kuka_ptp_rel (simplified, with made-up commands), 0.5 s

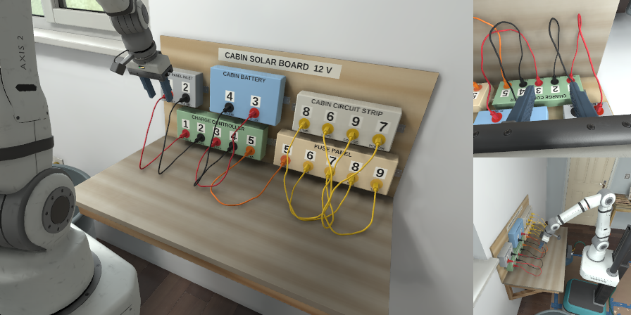R joints -26 6 118 -13 34 27, 516 195 279, 40 6 -91, -14 99 0, 50. Torso joints 543. Camera -70 -435 547, 75 47 -48, 55 -83 6

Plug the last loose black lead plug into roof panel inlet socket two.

END
